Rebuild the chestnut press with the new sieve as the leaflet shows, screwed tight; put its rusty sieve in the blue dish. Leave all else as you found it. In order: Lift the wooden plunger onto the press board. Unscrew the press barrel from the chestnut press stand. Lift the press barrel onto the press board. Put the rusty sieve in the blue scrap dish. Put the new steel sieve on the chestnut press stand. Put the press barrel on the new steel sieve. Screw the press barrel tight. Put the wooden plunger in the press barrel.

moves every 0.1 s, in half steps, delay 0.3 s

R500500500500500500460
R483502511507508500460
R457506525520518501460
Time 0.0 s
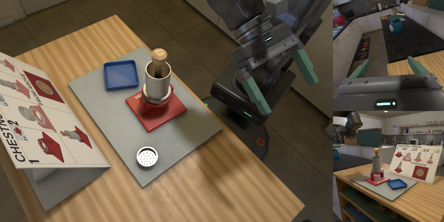C558 R565595316552543426416512447110e609549414

R433510540530530502500
R414514550535542503468
R403516557537548505500
R400516559537550505500
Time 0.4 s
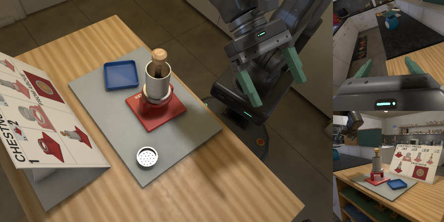C558 R557597321543553427410517460072e610550415

R400514559535552506500
R398514560533554507500
R399512562530556509500
R399512562525558510500
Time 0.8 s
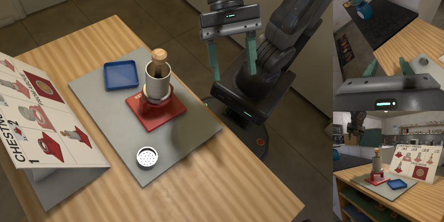C558 R536600334515572433402520500061e611550415

R401510561522558512500
R403512560519558514500
R422516550515548512500
R448520533509532511500
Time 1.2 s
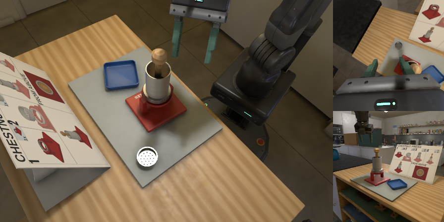C558 R514602347484584448410510543061e609549413

R471518518504516507500
R491514508
R498510501
hold
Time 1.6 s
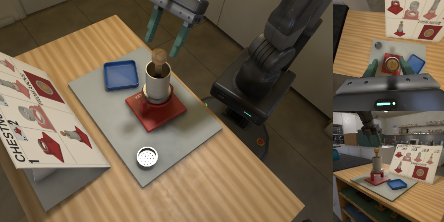C558 R502606355467586460423501564061e607549412

hold
hold
R500520500
R497542499
R496556500
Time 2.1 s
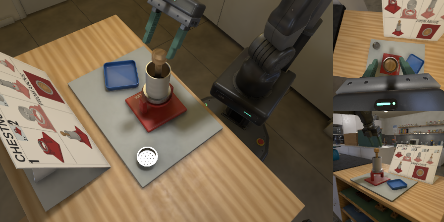C558 R501607355467586460424500565061e607549412

R496556500501502502500
R497544499
R500530500
R500518500
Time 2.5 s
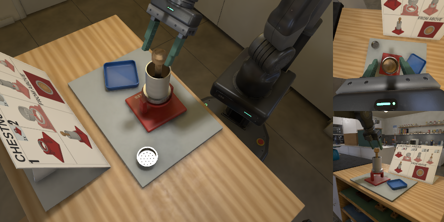C558 R501616355467586460424500565061e605549411

R500510500
hold
hold
hold
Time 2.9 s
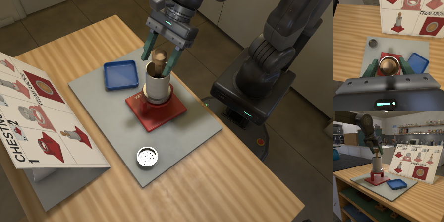C558 R500622355466585461424500565061e604549410

R502498499500500500460
R502498499500500500460
R500500500500500500460
hold
R501500502500500500460
R503498501500500500463
hold
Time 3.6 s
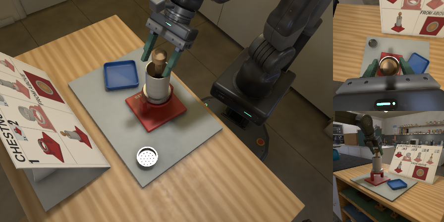C558 R500623355466585461424500565043e604549410

hold
R500484500
R500458500
R500434500
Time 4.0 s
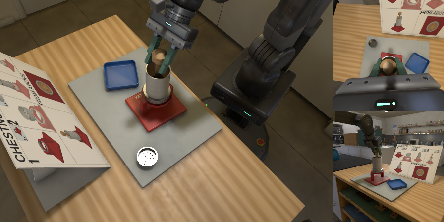C558 R500623355466585461424500565037e604549410

R502420499
R497414499
R492412498
R466438491
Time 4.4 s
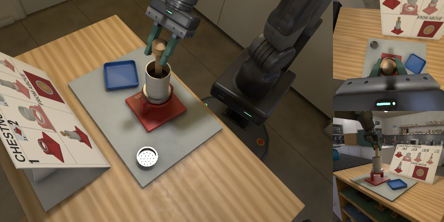C558 R500610355466585461424500565037e606549411

R432482482500502500500
R406518475500504500500
R399530472500504500500
R405538473500504500500
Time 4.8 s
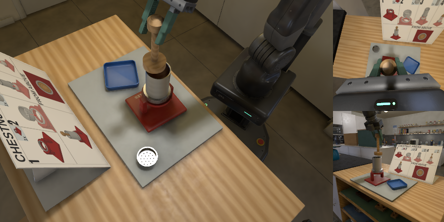C558 R493598353466586461425500566037e600549407

R411548476498506501500
R426562481
R446580487
R471594492
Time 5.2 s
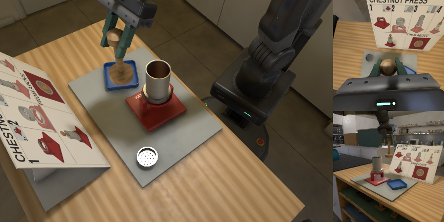C558 R472607347465586462427500568037e581552398

R491602496
R501602502
R504600502
R506582501
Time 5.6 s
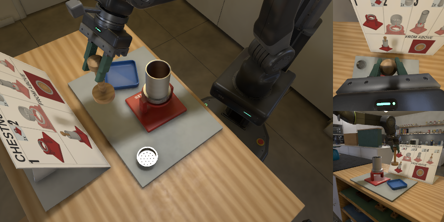C558 R463626345465585462427500569037e571555393

R504556500
R503532501
R504516502
R504506502
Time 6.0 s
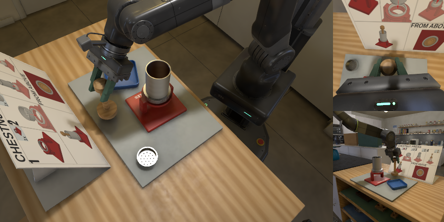C558 R463644345464585462427500569037e567557391

hold
hold
R503500501502502499540
R503500501502502499540
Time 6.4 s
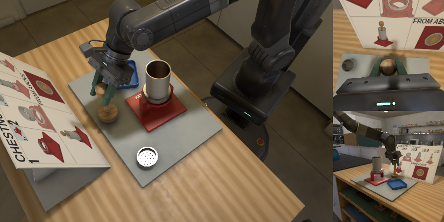C558 R463647345464585462427500569037e566558391

R503500501500500500540
R503500501500500500540
R503500501500500500540
R502498499500500500533
hold
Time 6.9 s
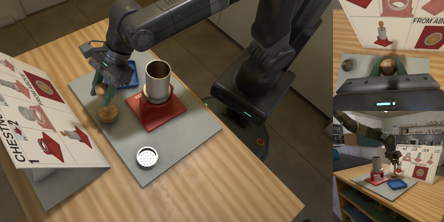C558 R464647345464586463428500569042e566558391

hold
hold
hold
R503484501
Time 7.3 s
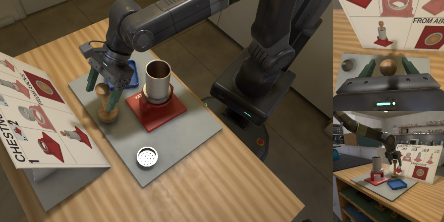C558 R463647345464586463428500569078e566558390

R503458501
R509432504502500499500
R524418508505498497500
R550424515512496490500
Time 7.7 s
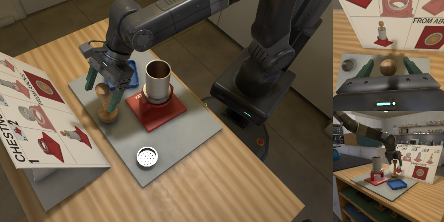C558 R463645345464586463428500569086e567557391

R579446523525494479500
R598464530532492475500
R604474533533490474500
R605476535534490471500
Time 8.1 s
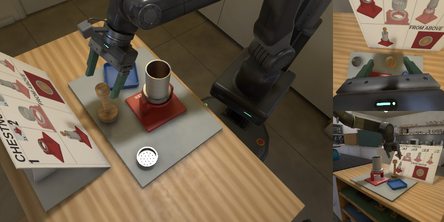C558 R471629347470590468426499568086e576554394

R601478532533490470500
R582488528527492476500
R557502518516496485500
R531512508509498492500
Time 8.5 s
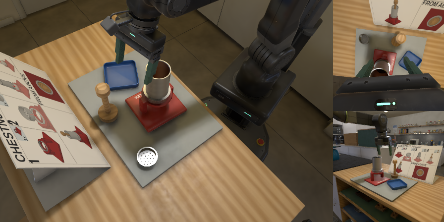C558 R492624354490599490422498562086e583552396

R512512504
R504508502
hold
hold
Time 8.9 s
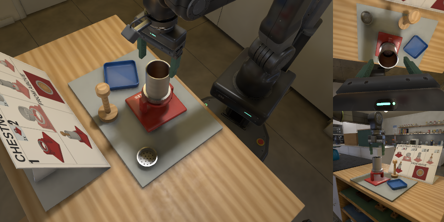C558 R503624358499600501420499560086e586552397

hold
hold
hold
R503498501
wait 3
R503522501
R503546501499500498500
R503560501
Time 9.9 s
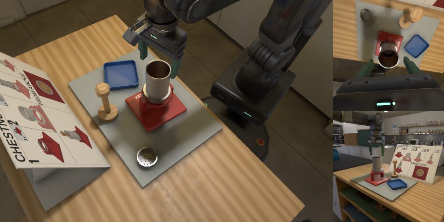C558 R503625358500600501420499560086e586551397

R502562503
R504552502498500501500
R503536501
R503520501
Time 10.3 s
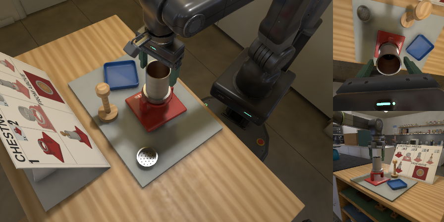C558 R503636358501600501420500560086e583552395

R501510502
R501504502
hold
hold
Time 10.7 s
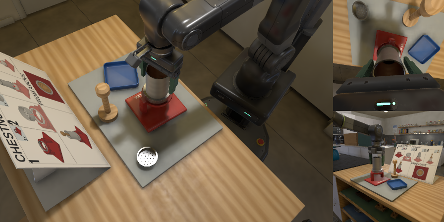C558 R503642358500600500420500560086e582552395

R502498499500500500460
R502498499500500500460
R503500501500498500460
R501500502500500500460
R503500501500500500460
R503500501500500500490
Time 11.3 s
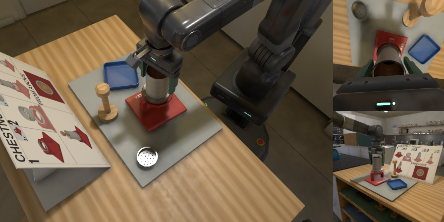C558 R503642358500600500420500560072e582552394

R503498501500496500490
R503498501500480500490
R503498501500460500500
R501498502500436500500
R501498502500416500500
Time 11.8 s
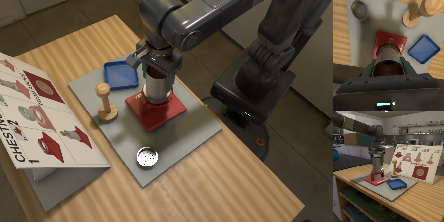C558 R503642358500600500418500558066e582552394

R501498502500400500500
R501498502500390500500
R501498502499386498500
R501498502499386498500
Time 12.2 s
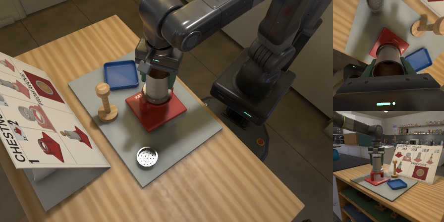C558 R503642358500600500401500510066e582552394

R501498502499386498500
R501498502499386498500
R500498500499386498500
R500498500500384500500
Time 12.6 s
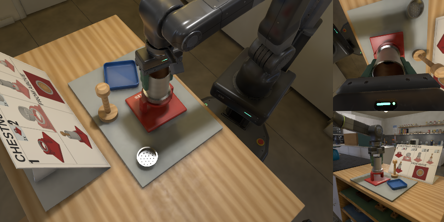C558 R503642358500600500426500432066e582552394

R500498500500384500500
R500498500500386500500
R500498500500386500500
R500498500500386500500
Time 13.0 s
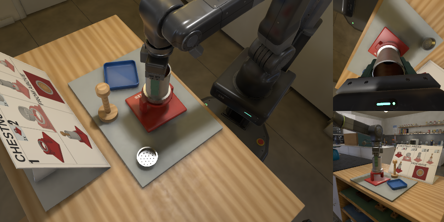C558 R503642358500600500504500400066e582552395

R500498500500386500500
R500498500500384500500
R500498500500384500500
R500498500500388500500
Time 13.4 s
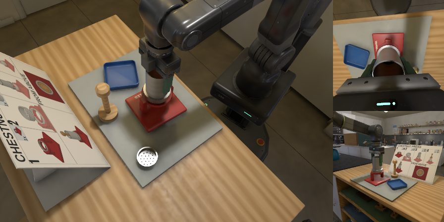C558 R503642358500600500577500437066e582552395

R502498499500400500500
R502498499500418500500
R502498499500440500500
R502498499500460500500
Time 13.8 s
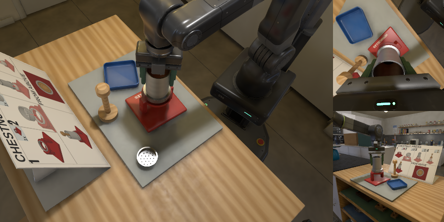C558 R503642358500600500599500516066e582552395

R502498499500480500500
hold
R502498499500498500500
hold
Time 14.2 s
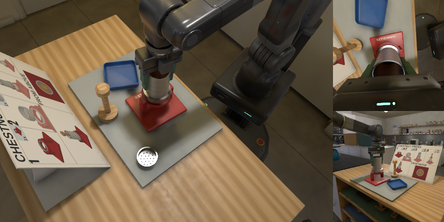C558 R503642358500600500585500553066e582552395

hold
R502498499500502500511
hold
hold
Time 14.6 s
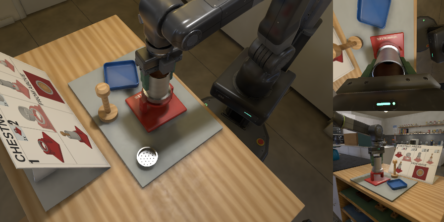C558 R503642358500600500584500554066e582552395

hold
R501500502500506500500
R501500502500532500500
R503500501500564500500
R503500501500590500500
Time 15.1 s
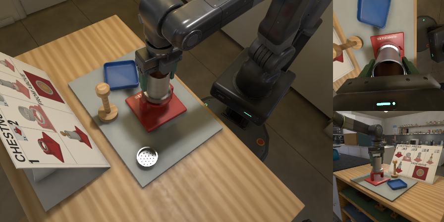C558 R503642358500600500585500553077e582552395

R501498502500604500500
R501498502500608500500
R503498501500610500500
R503500501500610500500
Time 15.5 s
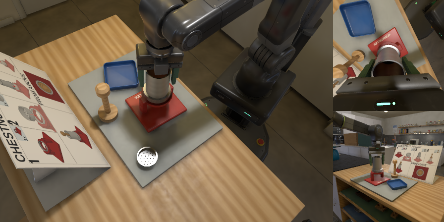C558 R503642358500600500600500494077e582552395

R501500502500610500500
R500500500500612500500
R502498499500612500500
R503498501500610500500
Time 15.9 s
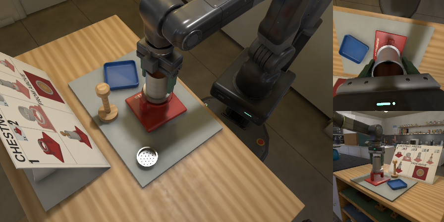C558 R503642358500600500564500423077e582552395

R501498502500610500500
R501500502500610500500
R503500501500610500500
R503498501500610500500
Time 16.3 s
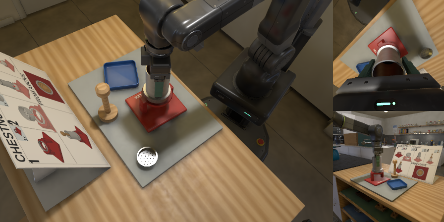C558 R503642358500600500486500401077e582552394

R502498499500610500500
R500498500500608500500
R501500502500598500500
R501500502498572501500
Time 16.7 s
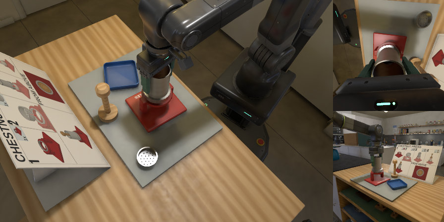C558 R503642358500600500418501443077e582552394

R503498501498544501500
R503498501500522500500
hold
hold
